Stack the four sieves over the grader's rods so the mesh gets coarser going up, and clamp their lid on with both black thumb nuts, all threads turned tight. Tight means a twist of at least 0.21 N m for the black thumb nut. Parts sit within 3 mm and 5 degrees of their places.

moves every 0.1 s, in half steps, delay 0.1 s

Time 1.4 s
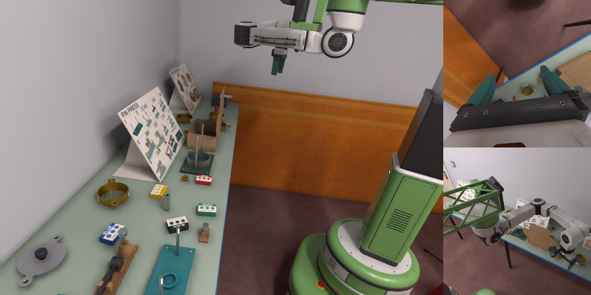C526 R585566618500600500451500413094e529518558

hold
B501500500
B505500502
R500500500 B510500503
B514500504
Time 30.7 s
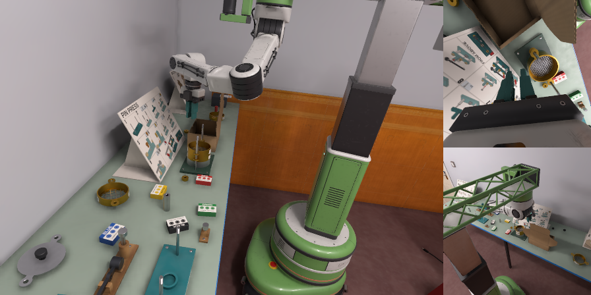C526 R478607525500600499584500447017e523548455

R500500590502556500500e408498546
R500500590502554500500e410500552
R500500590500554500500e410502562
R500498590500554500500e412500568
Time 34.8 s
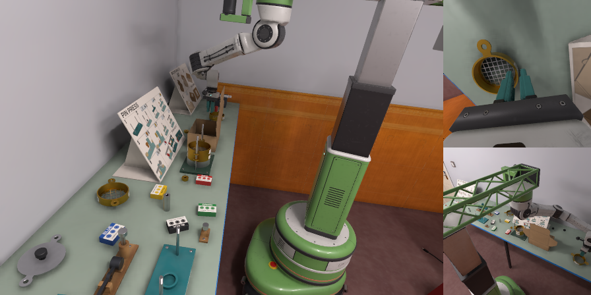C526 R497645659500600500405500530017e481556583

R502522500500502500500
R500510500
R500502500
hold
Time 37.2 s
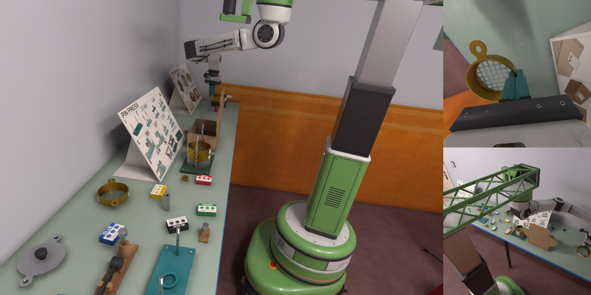C526 R497615659500600500405500531005e473542581

R500444500
R500464500
R502484500
hold
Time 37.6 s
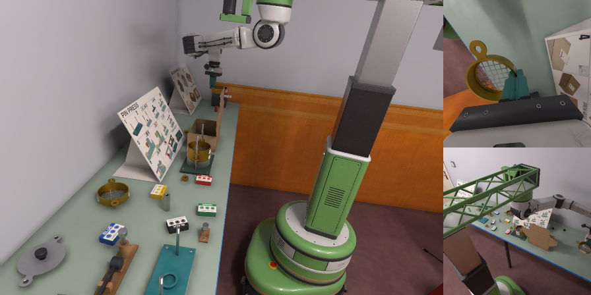C526 R497605659500600500405500531005e471537581

hold
R500498500
B500504502
B499512505
B498520508
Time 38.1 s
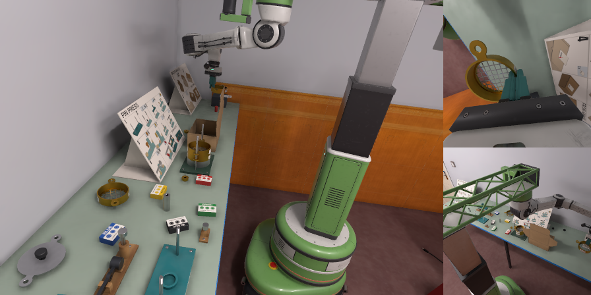C526 R496605657500600500405500531005e471536580

B497527512
B496534515
B495540517
B494546519
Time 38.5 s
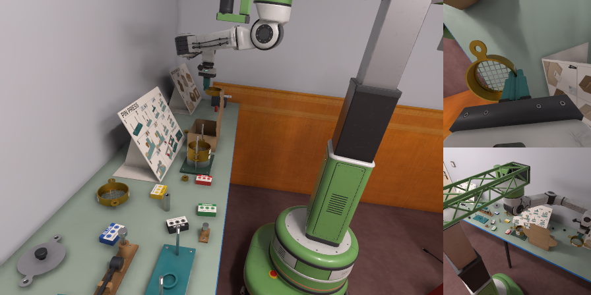C526 R487604638500600500404500527005e465536562

B493551522
B493555523
B493557524
B493558525
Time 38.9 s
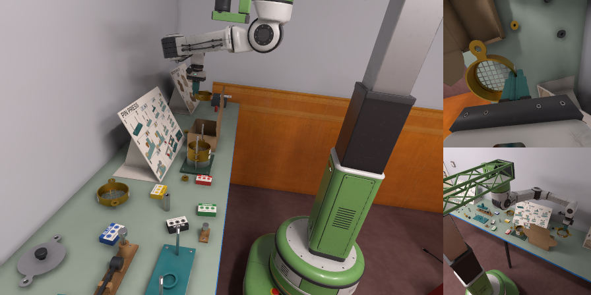C526 R473604605500600500402500520005e457536529

B492558525
B492557524
B493554523
B494551522
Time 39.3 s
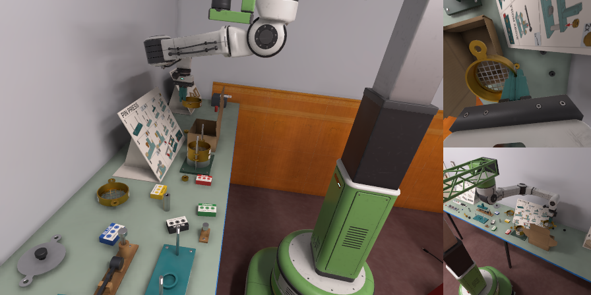C526 R461604568500600500401500513005e451536490

B495546520
B495540517
B496534515
B497527512
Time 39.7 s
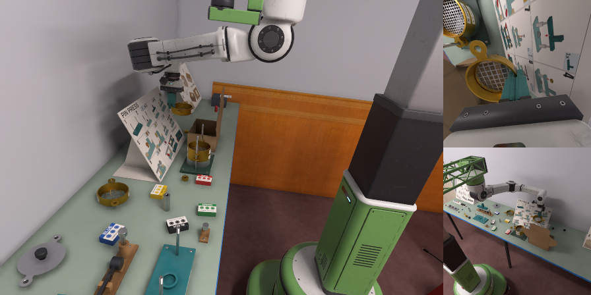C526 R453604539500600500400500507005e447536459

B498519508
B499511504
hold
hold
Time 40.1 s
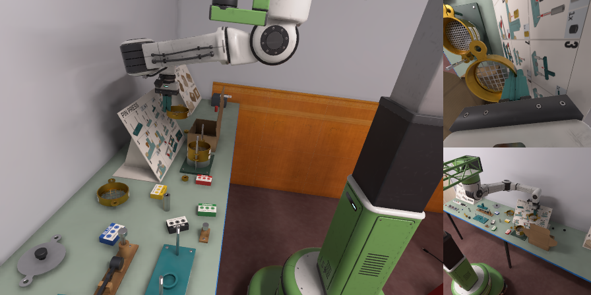C526 R451604528500600500400500505005e447536446

hold
hold
R512498490
R526498478500502500500
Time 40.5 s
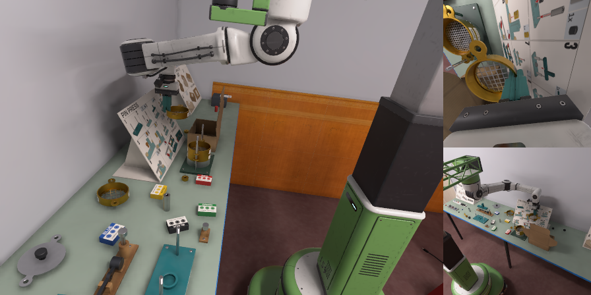C526 R451604528500600500400500505005e447536446

R544500460
R562500446500504498500
R572498436500504498500e494504450
R574498432498504498500
